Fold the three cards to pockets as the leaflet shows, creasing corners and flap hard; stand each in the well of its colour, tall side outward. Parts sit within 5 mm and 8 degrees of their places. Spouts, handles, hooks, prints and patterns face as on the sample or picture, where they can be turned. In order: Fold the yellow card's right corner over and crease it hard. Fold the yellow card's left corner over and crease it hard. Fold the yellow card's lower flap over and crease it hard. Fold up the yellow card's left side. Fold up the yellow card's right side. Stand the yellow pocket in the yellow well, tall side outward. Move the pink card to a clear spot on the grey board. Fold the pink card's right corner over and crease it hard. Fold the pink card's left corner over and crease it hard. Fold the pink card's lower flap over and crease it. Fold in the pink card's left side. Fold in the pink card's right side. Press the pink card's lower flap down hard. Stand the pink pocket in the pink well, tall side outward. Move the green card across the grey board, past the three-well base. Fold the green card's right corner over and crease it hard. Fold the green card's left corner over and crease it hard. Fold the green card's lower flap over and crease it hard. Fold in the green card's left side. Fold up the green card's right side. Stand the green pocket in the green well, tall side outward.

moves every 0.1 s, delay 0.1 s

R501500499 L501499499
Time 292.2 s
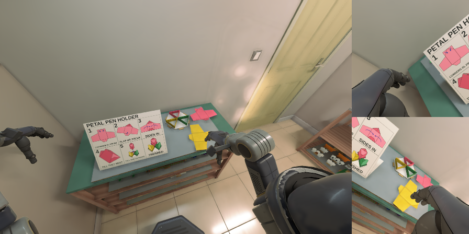C544 R543619322500600500476500597096t515488623i521606624m504606625r487607622l472604602e584627261 L366606316500600500524500403096t515512623i521394624m504394625r487393622l472396602e396612247

B500498501
B500494502
B499489504
B499484507
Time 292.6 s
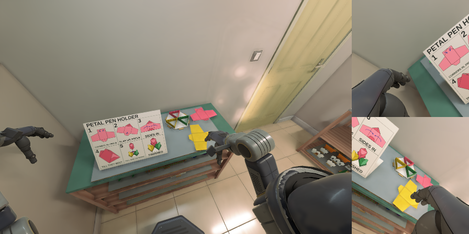C544 R543619322500600500476500597096t515488623i521606624m504606625r487607622l472604602e584627261 L366606316500600500524500403096t515512623i521394624m504394625r487393622l472396602e396612247

B499478509
B499472511
B498467513
B498463515
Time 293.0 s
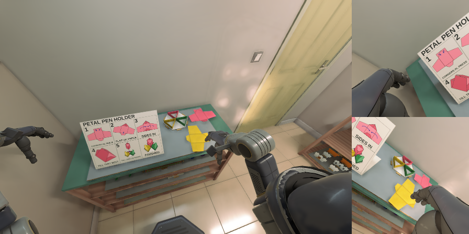C544 R543619322500600500476500597096t515488623i521606624m504606625r487607622l472604602e583627260 L366606316500600500524500403096t515512623i521394624m504394625r487393622l472396602e395612248

B499458517
B499454519
B498450521
B498446522
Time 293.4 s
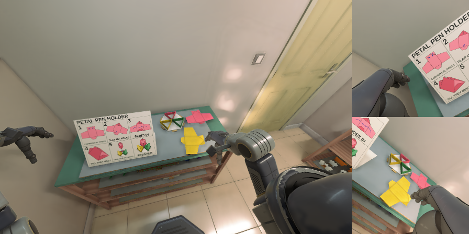C544 R543620322500600500476500597096t515488623i521606624m504606625r487607622l472604602e582627260 L366606316500600500524500403096t515512623i521394624m504394625r487393622l472396602e394612248

B498442523
B498439525
B498436526
B498434527
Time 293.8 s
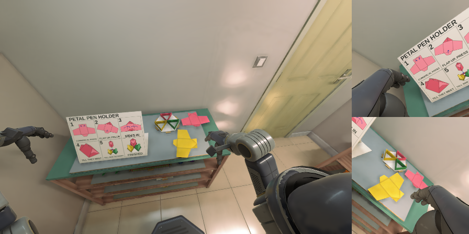C544 R543619322500600500476500597096t515488623i521606624m504606625r487607622l472604602e581627259 L366606316500600500524500403096t515512623i521394624m504394625r487393622l472396602e393612248

B498432528
B498430528
B498429528
B498429529
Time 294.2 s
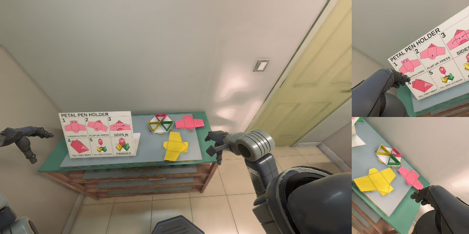C544 R543620322500600500476500597096t515488623i521606624m504606625r487607622l472604602e580627259 L366606316500600500524500403096t515512623i521394624m504394625r487393622l472396602e392612248

B498428530
B498428530
B498429529
B498430528
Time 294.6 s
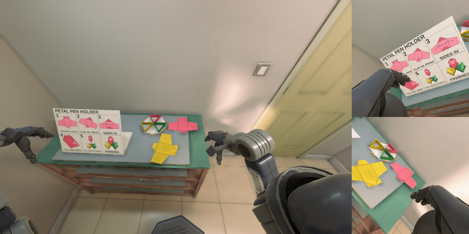C544 R542620322500600500476500597096t515488623i521606624m504606625r487607622l472604602e580627259 L366606316500600500524500403096t515512623i521394624m504394625r487393622l472396602e392612248

B497431528
B498433527
B498435526
B498438525
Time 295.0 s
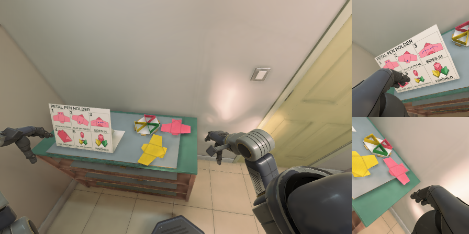C544 R542620322500600500476500597096t515488623i521606624m504606625r487607622l472604602e580627260 L366605316500600500524500403096t515512623i521394624m504394625r487393622l472396602e392612248

B498441524
B498444523
B498447522
B498452520
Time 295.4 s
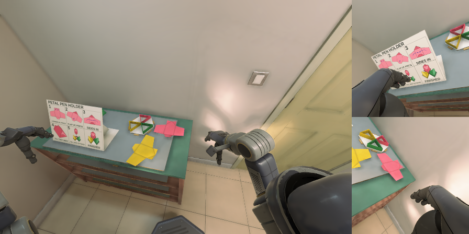C544 R542620322500600500476500597096t515488623i521606624m504606625r487607622l472604602e581627260 L366606316500600500524500403096t515512623i521394624m504394625r487393622l472396602e393612247

B498456518
B498460516
B499465514
B499470512
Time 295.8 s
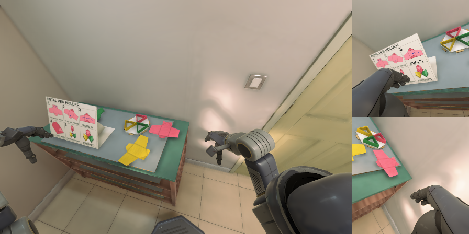C544 R542620322500600500476500597096t515488623i521606624m504606625r487607622l472604602e581627260 L366605316500600500524500403096t515512623i521394624m504394625r487393622l472396602e393612247

B499475510
B499481508
B499486506
B499491504
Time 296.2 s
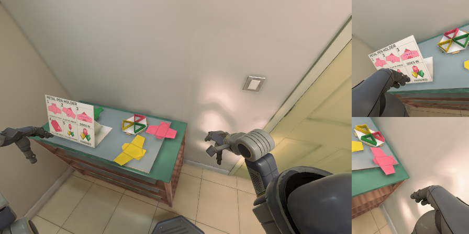C544 R542620322500600500476500597096t515488623i521606624m504606625r487607622l472604602e582627260 L366605316500600500524500403096t515512623i521394624m504394625r487393622l472396602e394612247

hold
hold
hold
hold
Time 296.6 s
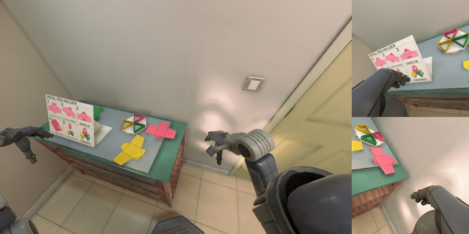C544 R543620322500600500476500597096t515488623i521606624m504606625r487607622l472604602e584627261 L366606316500600500524500403096t515512623i521394624m504394625r487393622l472396602e396612247

hold
hold
hold
R501504499e500504501 L501504499e500504500
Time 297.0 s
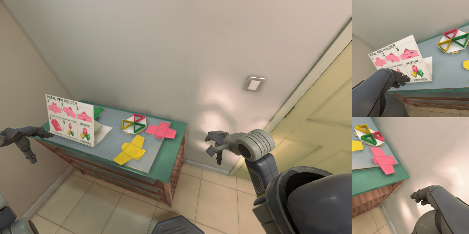C544 R543620322500600500476500597096t515488623i521606624m504606625r487607622l472604602e584627261 L366606316500600500524500403096t515512623i521394624m504394625r487393622l472396602e396612247

R500512499e500512501 L500512499e500512500
R500520499e499519499 L500519499e501519500
R501525499e495523494 L500524499e502523500
R501524499e495524494 L501524499e502523499
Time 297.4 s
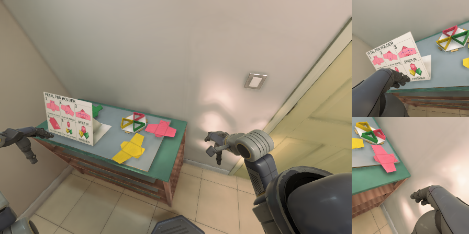C544 R542620322500600500476500597096t515488623i521606624m504606625r487607622l472604602e583627260 L366607316500600500524500403096t515512623i521394624m504394625r487393622l472396602e396611247

R501521499e498521499 L501520499e500520500
R501520499e499520500 L501519499e500520500
R501519499e501519501 L501518499e500519501
R501516499e506517506 L501514499e498517502
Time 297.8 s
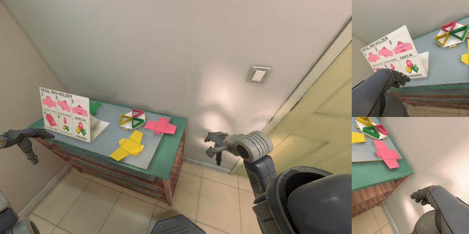C544 R542621322500600500476500597096t515488623i521606624m504606625r487607622l472604602e581628258 L366608316500600500524500403096t515512623i521394624m504394625r487393622l472396602e397612247

R501509499e509511511 L501507500e496511503
Re505503507
hold
hold
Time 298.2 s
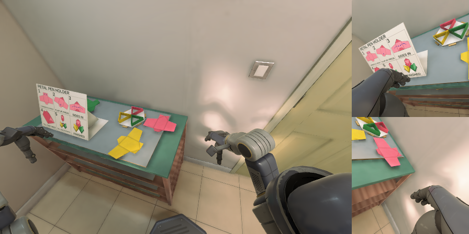C544 R543619322500600500476500597096t515488623i521606624m504606625r487607622l472604602e584627261 L366605316500600500524500403096t515512623i521394624m504394625r487393622l472396602e395611247

hold
R498500499 L502501500
R486503500502496501500 L511507507502504500500
R471507501503493502500 L521514515504508500500
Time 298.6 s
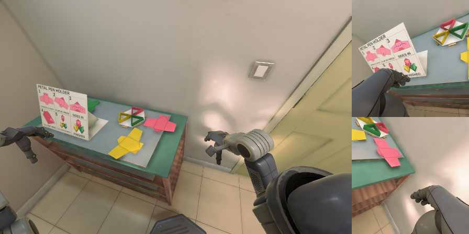C544 R541620322500600500475500597096t515488623i521606624m504606625r487607622l472604602e584627261 L367606317500600500523500403096t515512623i521394624m504394625r487393622l472396602e396612247

R462510502504492503500 L527518520505509500500
R457511502504491503500 L530520523506509499500
R455512502504491503500e489504504 L532522524506509499500
R455512502504491503500e490503505 L532522524505509499500
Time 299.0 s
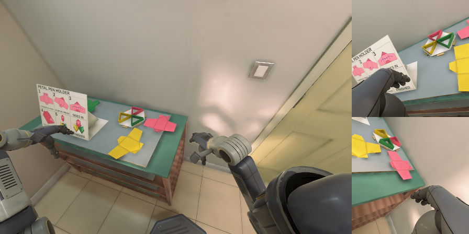C544 R523624323496600505463493593096t515488623i521606624m504606625r487607622l472604602e577630260 L379615327502600508510508401096t515512623i521394624m504394625r487393622l472396602e403618248

R455512502504492503500e488503505 L532522524505509499500
R455512502504492504500 L531523523505509499500
R455513502503491504500 L531524523505509499500
R456513503503491504500 L530523523505508498500
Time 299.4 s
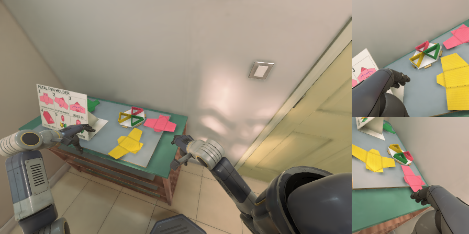C544 R503630324490599510451487586096t515488623i521606624m504606625r487607622l472604602e572632263 L393625338505599515496515401096t515512623i521394624m504394625r487393622l472396602e411623248

R456513503504492504500 L530524523505508498500
R456514503504492504500e492499517 L530525523505509498500
R456514503503492504500 L529525522505509498500
R457515504503492504500 L529526522505509498500
